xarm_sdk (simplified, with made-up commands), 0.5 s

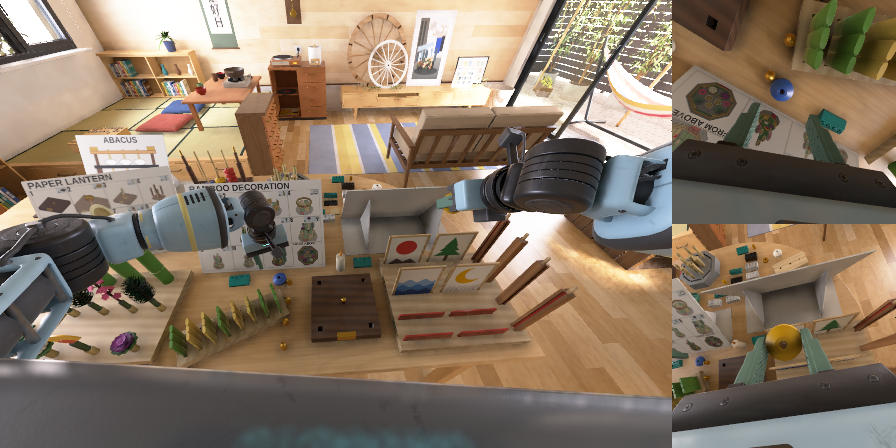R 491 -226 364, 66 10 -74, 14 -99 0, 42. L 497 214 114, 2 2 -100, -44 90 1, 60. Base. Head 3 45. Camera 113 4 671, 70 4 -71, 5 -100 0
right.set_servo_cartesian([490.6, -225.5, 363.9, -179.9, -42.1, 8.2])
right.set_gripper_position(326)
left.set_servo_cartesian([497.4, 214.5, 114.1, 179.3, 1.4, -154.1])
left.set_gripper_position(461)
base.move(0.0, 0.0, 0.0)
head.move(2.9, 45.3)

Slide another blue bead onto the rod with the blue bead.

right.set_servo_cartesian([490.8, -225.7, 363.8, -179.8, -42.1, 8.2])
right.set_gripper_position(249)
left.set_servo_cartesian([499.0, 211.4, 91.1, 179.7, -2.9, -133.4])
base.move(0.0, 0.1, 0.0)
head.move(3.0, 45.2)
